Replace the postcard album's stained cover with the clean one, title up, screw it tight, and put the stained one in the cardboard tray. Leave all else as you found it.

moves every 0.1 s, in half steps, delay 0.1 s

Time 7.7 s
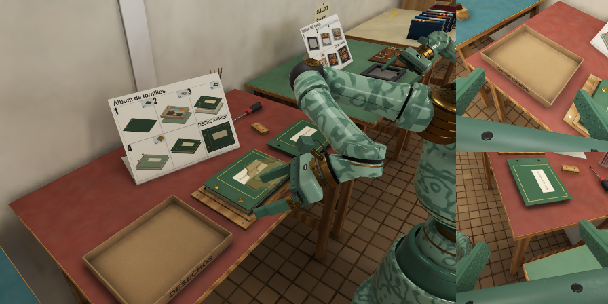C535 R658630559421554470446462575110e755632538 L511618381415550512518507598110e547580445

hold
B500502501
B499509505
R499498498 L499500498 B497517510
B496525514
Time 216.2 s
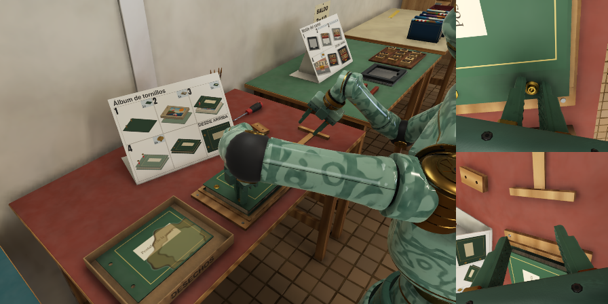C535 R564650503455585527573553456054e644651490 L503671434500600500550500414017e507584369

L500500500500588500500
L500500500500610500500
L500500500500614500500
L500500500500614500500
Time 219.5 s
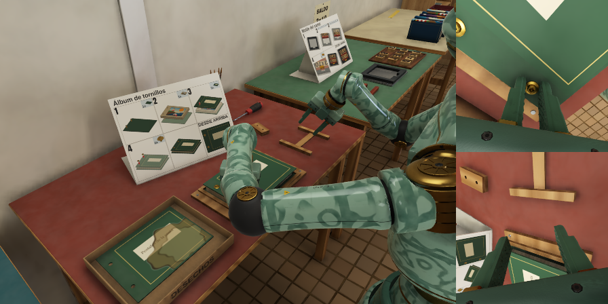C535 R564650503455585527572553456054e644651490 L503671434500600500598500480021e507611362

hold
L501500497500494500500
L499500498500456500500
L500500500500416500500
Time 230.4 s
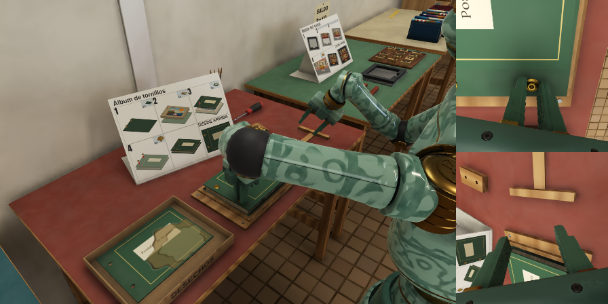C535 R564650503455585527573553456054e643651490 L503670434500600500559500419014e507582369

hold
hold
L500504500
L502508499500500500486
L502506499
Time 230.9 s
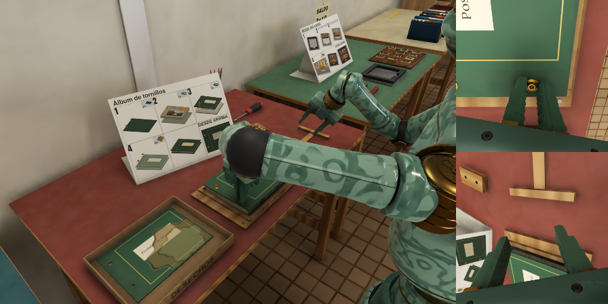C535 R564650503455585527573553456054e643651490 L503670434500600500559500419014e507582369

L501504497
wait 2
L502510499
L502514499
L501522497
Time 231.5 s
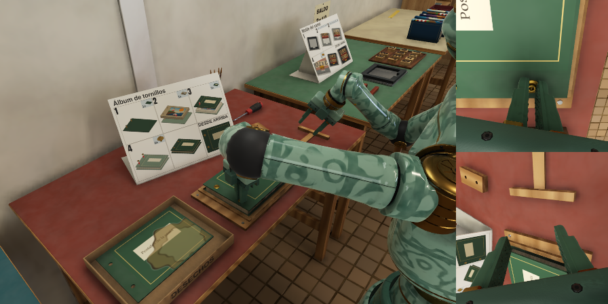C535 R564650503455585527572553456054e644651490 L503670434500600500559501419010e507582370

L501528497499508498500
L501528497497544499500
L501528497499586498500
L499528498499606498500
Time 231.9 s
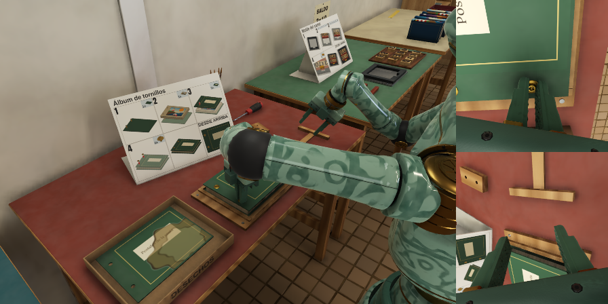C535 R565650503454585527572553456054e644651490 L503670434499600500548501412010e507584369

L499528498499610498500
L500528500499610498500
L500528500499610498500
L500528500501610497500e498530494
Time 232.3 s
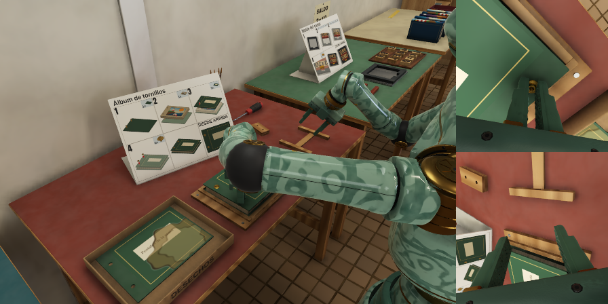C535 R565650503454585527572553456054e644651490 L503670434500600500471500404010e506589367

L500528500501610497500
L501528502500610500500
L501526502500610500500
L501526502499610498500
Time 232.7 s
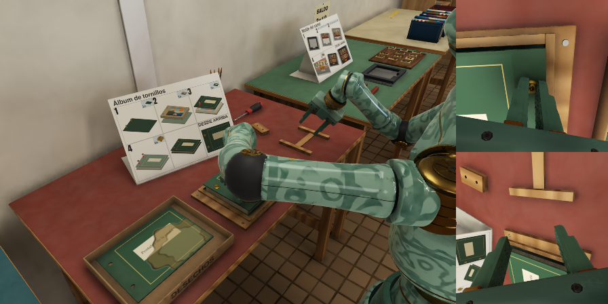C535 R565650503454585527572553456054e644651490 L503671433499600500411499454010e506593365

L501526502499610498500
L501526502501610497500
L503526501501610497500e501526497
L503526501502610499500
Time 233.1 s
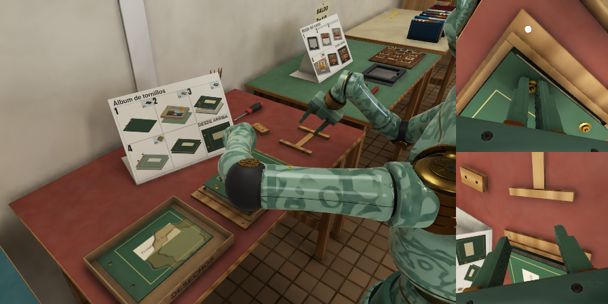C535 R565649503454585527572553456054e643651490 L502671433500600500405500532010e505597364

L503526501500612500500
L503526501499612498500
L503526501499610498500
L504526501499610498500
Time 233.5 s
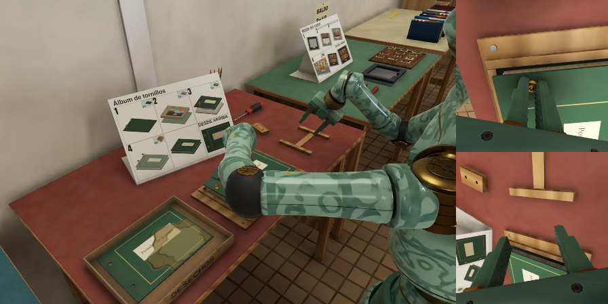C535 R565650503455585527572553456054e644651490 L502671434499600500458500591010e506600363

L504526501499612498500
L504526499499612498500
L502526499499612498500e503524497
L502526499500612500500e504522499
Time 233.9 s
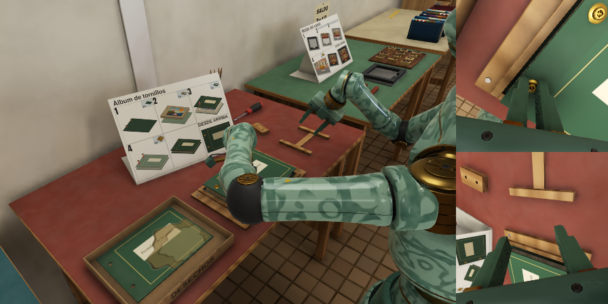C535 R565650503455585527572553456054e644651490 L503671434500600500536500593010e506604363

L502526499499612498500e506526498
L502526499499612498500e506528498
L502526499500612500500e505528496
L501526497499612498500e505528496
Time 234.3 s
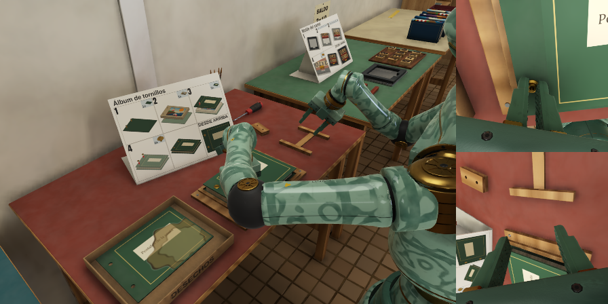C535 R565650503455585527572553456054e644651490 L503671434499600500592500538010e507607362

L501524497499604498500e505526496
L501516496500566500500
L501508496500526500500
L501502496
